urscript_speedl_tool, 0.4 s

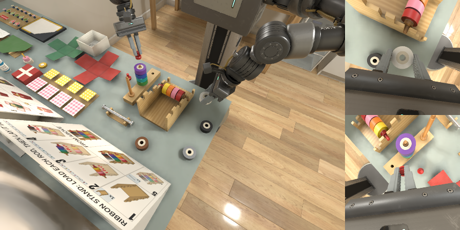R -130 470 606, 22 89 -39, -88 0 -48, 10. L 148 518 415, -36 92 15, 36 -1 93, 47. Camera 1437, 3 84 53, 100 -3 0

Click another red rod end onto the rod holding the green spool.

speedl(in_tool([0.097, 0.034, -0.016, -0.07, 0.00, 0.14]), a=5) # right
rq_move(255) # right
speedl(in_tool([0.022, -0.204, -0.085, 0.47, 0.03, -0.95]), a=5) # left
rq_move(166) # left
